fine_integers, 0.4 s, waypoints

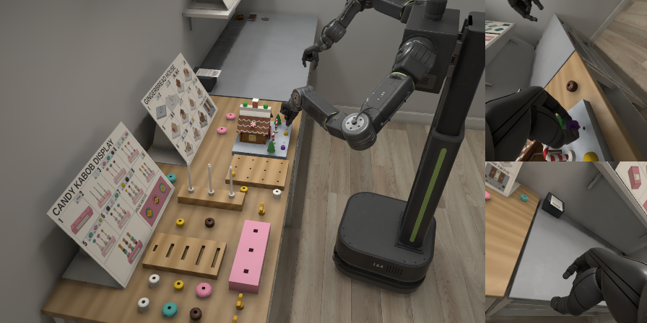R 500 -117 163, 0 0 -100, 97 -26 0, 20, tips 13 17 105, 13 62 106, 5 36 62, -8 34 56, -18 33 50. L 489 203 58, 24 11 -97, -46 89 -1, 6, tips 14 -26 105, 13 -51 106, 6 -37 55, -8 -36 49, -18 -34 45. Base. Camera 79 1582 969, 32 -72 -62, -92 -40 -1
49976,-11652,16283,-24900,-19103,11,1996,1275,1673,10476,1300,6231,10572,537,3627,6178,-827,3359,5554,-1758,3289,5001,48895,20286,5834,-6811,27991,738,565,1370,-2592,10477,1320,-5125,10630,583,-3709,5481,-816,-3564,4900,-1792,-3412,4458,0,0,0

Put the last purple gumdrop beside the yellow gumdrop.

49975,-11643,16284,-24909,-19112,14,2040,1265,1684,10476,1299,6227,10570,537,3631,6192,-828,3358,5598,-1823,3293,4955,49079,20307,4785,-6794,27991,860,0,1368,-3196,10373,1409,-4465,10465,583,-3709,5681,-817,-3465,5029,-1749,-3397,4493,2,3,0
